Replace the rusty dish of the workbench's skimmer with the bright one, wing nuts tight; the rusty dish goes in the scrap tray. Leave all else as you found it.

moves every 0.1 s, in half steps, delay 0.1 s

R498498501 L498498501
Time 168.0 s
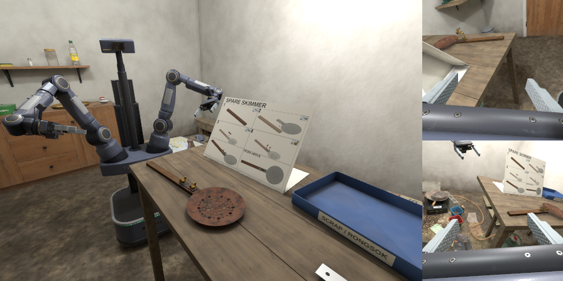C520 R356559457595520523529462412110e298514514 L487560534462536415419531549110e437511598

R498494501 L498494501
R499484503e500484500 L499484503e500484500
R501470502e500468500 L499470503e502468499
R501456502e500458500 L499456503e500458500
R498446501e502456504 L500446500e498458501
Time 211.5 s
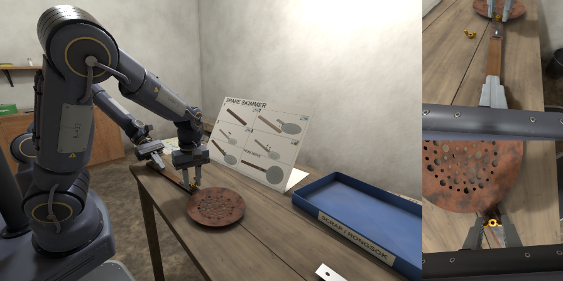C520 R483590391500600500409500459028e450487335 L450591424560555442431501428000e358508475

R498498501500390500500
R498498501500396500500
R500496500500430500500
R500490500502474499500
R499476498
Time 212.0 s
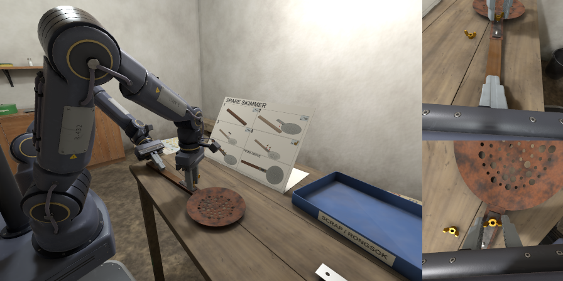C520 R483589391500600500466500406028e451488334 L450591424560555442431501428000e358508475

R497468499500500500500
R498476501
hold
hold
hold
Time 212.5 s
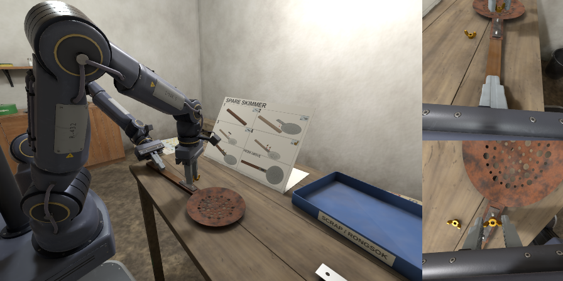C520 R483584391500600500468500405028e448487333 L450591424560555442431501428000e358508475

R504502505500506500500
R512504512500512500500
R523508527500522500500
R532510538500532500500e547524523
R537516545500538500500
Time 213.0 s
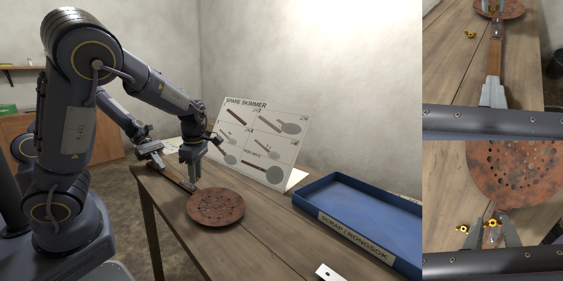C520 R487586395500600500457500410028e452488335 L450591424560555442431501428000e358508475

R538522542499538498500
R527532532501526497500
R511538515502514499500
R503534503
R500522500500502500512
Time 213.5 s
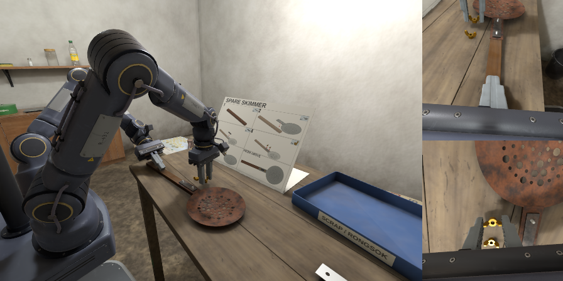C520 R494593403500600500437500423028e463495342 L450591424560555442431501428000e358508475

hold
R500502500
hold
hold
hold
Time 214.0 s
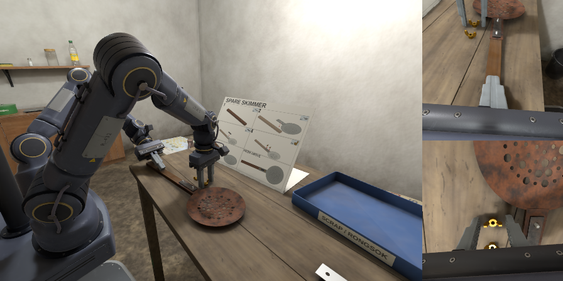C520 R494595403500600500437500423040e464496343 L450591424560555442431501428000e358508475

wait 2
R497488499 L496506500
R497474499 L490490502
R497456499499500498500 L464480512
R495444498495500493491 L437478526
R484456494481502478500 L420490536
R476474491468506462500 L421498535
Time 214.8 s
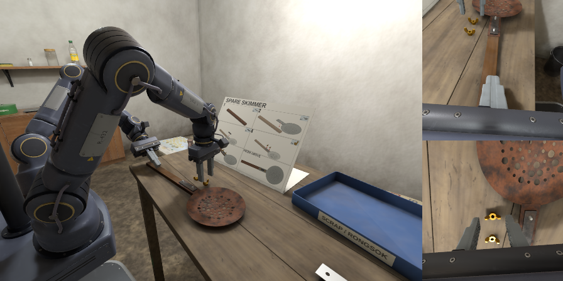C520 R494587403502600499436500423040e460493342 L444588427559557443431500428000e351502472

R467486489459508452500 L440502527
R459488487453508449500 L462502517
R450488487453508449500 L484502507
R443486486453508449500 L492500501
R448488486461506456500e501522596 L497500499
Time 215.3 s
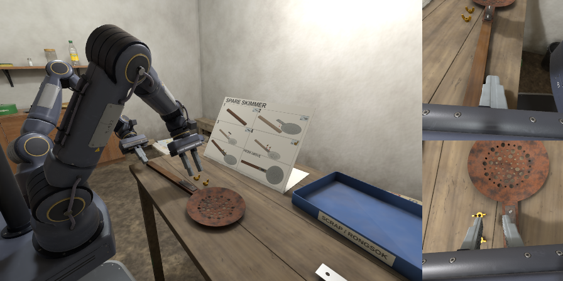C520 R484583400539584463432500427031e457491356 L431588434559557443431500428000e340499470

R454490490468506466500
R473494494481504482500
hold
hold
hold
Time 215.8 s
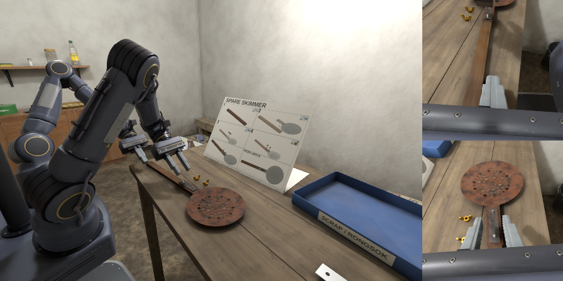C520 R476580398556561444429500430031e456495372 L430588434559557443431500428000e340499470

hold
hold
L499500498
R497502497 L500502496
hold
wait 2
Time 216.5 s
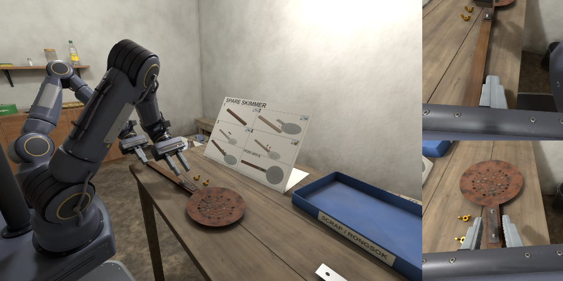C520 R475581398555562444429500430031e456495372 L430588433559557443431500428000e340500471

R506508493
R512518488
R518532481
R520538480
R513534485
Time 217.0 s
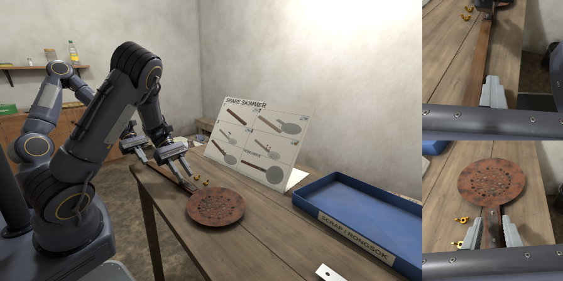C520 R478586396555561444429500430031e458496373 L430588433559557443431500428000e340500471

R504524494
R499514498
R499506498
R499502498
hold
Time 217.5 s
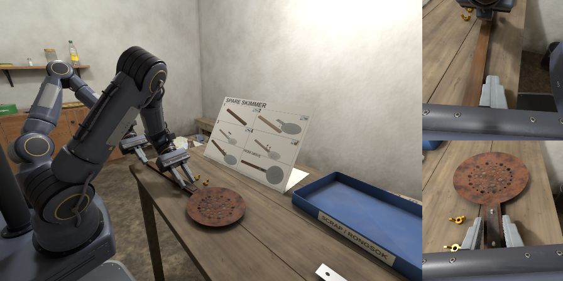C520 R480590394555562444429500430031e460498374 L430588433559557443431500428000e340500471

R497500499500500500477
hold
hold
hold
hold
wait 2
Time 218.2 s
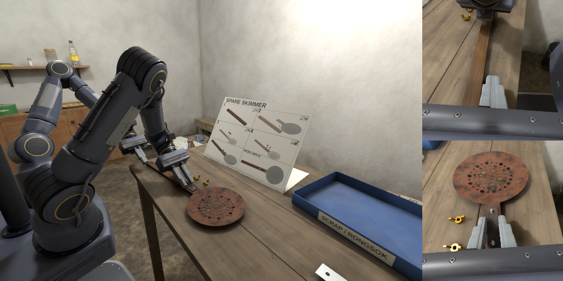C520 R479590394555561444429500430019e460498375 L430588433559557443431500428000e340500471

hold
R500494500
R500486500
R499478498
R499472498
R499470498
R499474498
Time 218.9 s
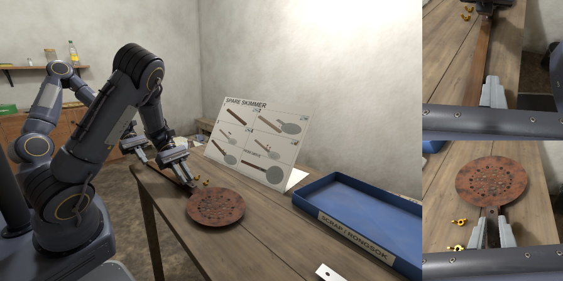C520 R479587395555562444429500430019e458496372 L431588433559557443431500428000e340500471

R499484498
hold
R499498498
hold
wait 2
R492500492
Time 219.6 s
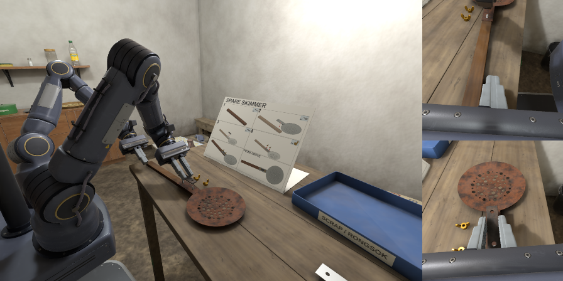C520 R479583394555562444429500430019e457495370 L431588433559557443431500428000e340500471

R482500484
R467502471
R456508460
R456516460
R467524469500502500500
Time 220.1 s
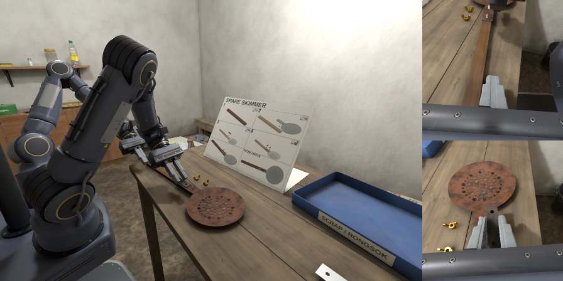C520 R473584389556562444429500429019e456493368 L430588433559557443431500428000e340500471

R479536481
R490544491
R497536497
R500522500500500500513
hold
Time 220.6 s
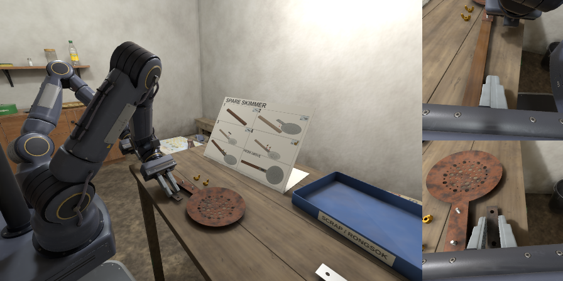C520 R469593385555561443428500430019e457496374 L431588433559557443431500428000e340500471

R500502500
R499500498
hold
hold
hold
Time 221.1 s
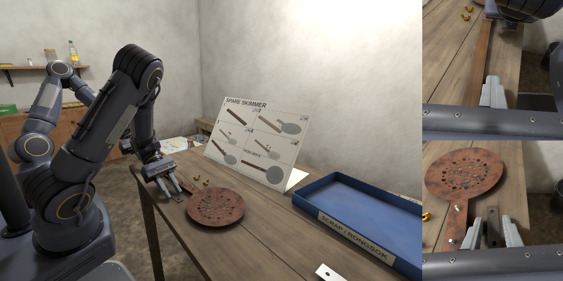C520 R469594385555561443429500430032e458497375 L430588433559557443431500428000e340500471

hold
R499488498
R500472500e498488477
R503452503
R509440511499500498516
R522448534498500496500
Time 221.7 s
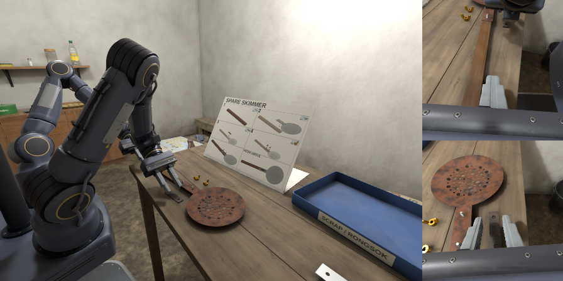C520 R469587386555561444429500430032e457494371 L431588433559557443431500428000e340500471

R535464554496500495500
R536478552496500495500
R526486539496500495500
R513492518
R504498505499498498500
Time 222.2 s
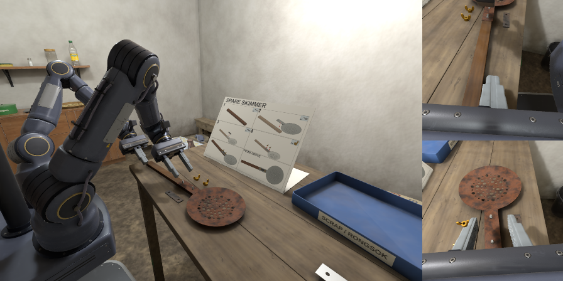C520 R477580397557558441428500430048e456495373 L431588433559557443431500428000e340500471

hold
hold
R504506494 L499484498
R511516486 L499468498
R522528475 L499446498
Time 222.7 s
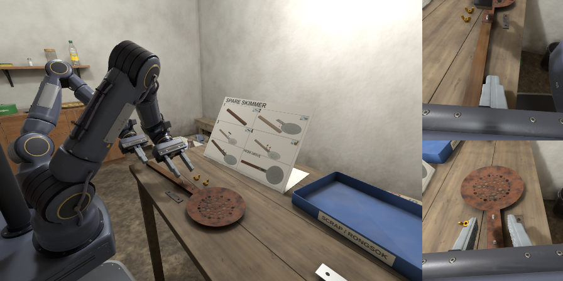C520 R478581396558557442429500430048e456495373 L430586433559557443431500428000e340499470

R528538470 L499432498
R526542471 L499438498
R521538478 L499458498
R515530485 L500478500
R509520490
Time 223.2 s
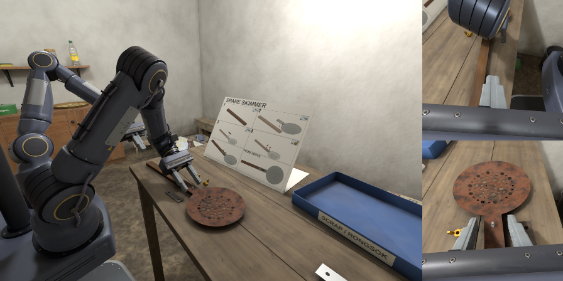C520 R484591390558557442429500430048e460498373 L430573434559558444431500428000e335491460

R504512494 L499498498
R500506496
hold
hold
R500498500500500500460
R500498500500500500460
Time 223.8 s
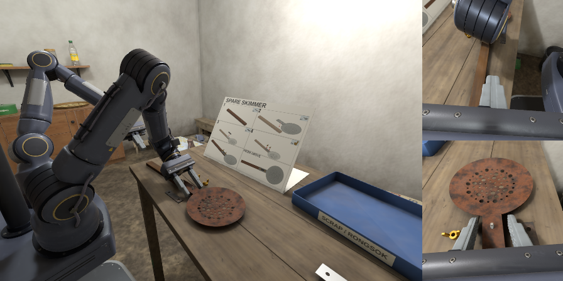C520 R485593389558557442429500430048e462499374 L431573433559557443431500428000e334491460

R499500498500500500460
R497500499
hold
R499498498500500500464
R499498498
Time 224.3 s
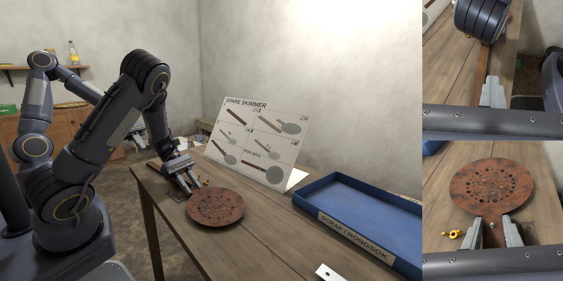C520 R485593389558557442429500430032e462499374 L431573433559557443431500428000e334491460

hold
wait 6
R500496500
hold
hold
hold
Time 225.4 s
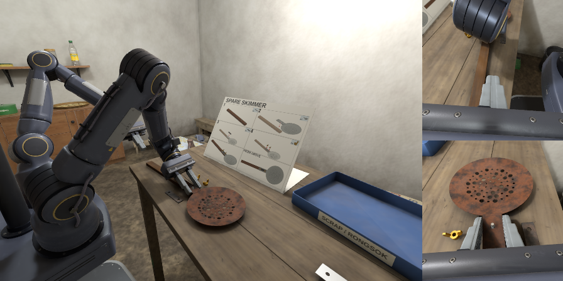C520 R485593389557558442429500430031e461499374 L431573433559557443431500428000e334491460

R497492499
R497482499
R499468498
R499460498
R499460498
R499466498
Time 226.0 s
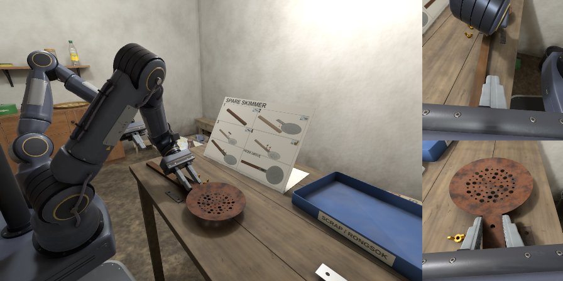C520 R485588389557558442429500430031e459496370 L431573433559557443431500428000e334491460

R499480498
R499492498
R499498498499500498500
hold
R501498497
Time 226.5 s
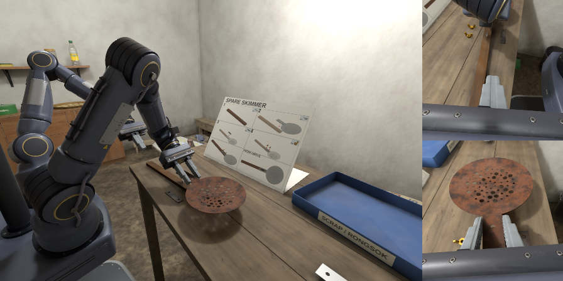C520 R485583389558558442429500430031e458494368 L431573433559557443431500428000e334491460

R510498493e509502490
R522496486500498500500
R546492475500496500500
R568490466
R581490460499494498500
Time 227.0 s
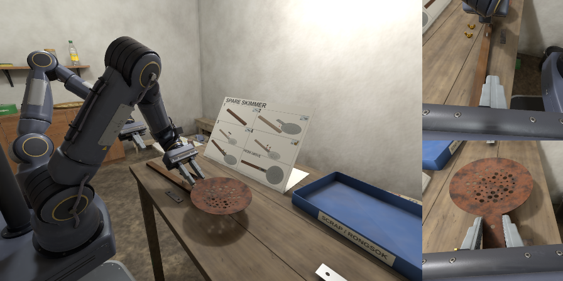C520 R490582386558558443430500429031e459494364 L431573433559557443431500428000e334491460

R584488458501492497500
R589488459502494499500
R589488459500494500500
R590490462499494498500
R593490463499492498500
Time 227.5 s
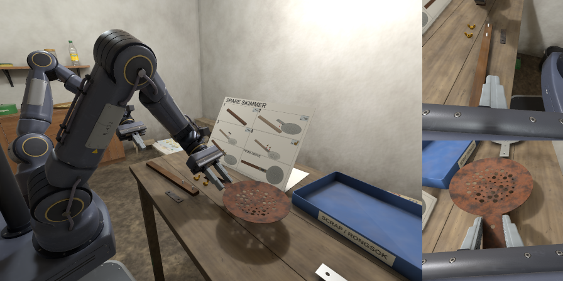C520 R513580376561558446433500425031e459492353 L431573433559557443431500428000e334491460

R594490465501492497500
R592492466502494499500
R593492468500494500500
R593492472499492498500
R593494474501492497500e529522492
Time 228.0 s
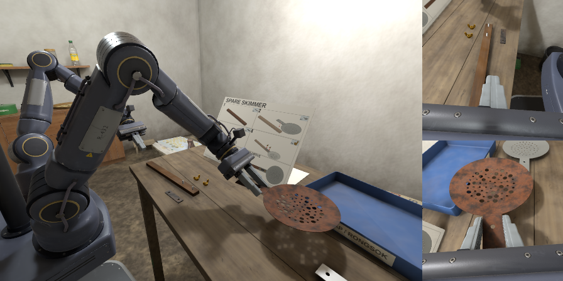C520 R538578366564558449438500422031e462494349 L431573433559557443431500428000e334491460

R593496474501494497500
R597496477501494497500
R597496481500492500500
R597496481500492500500
R599496480501494497500
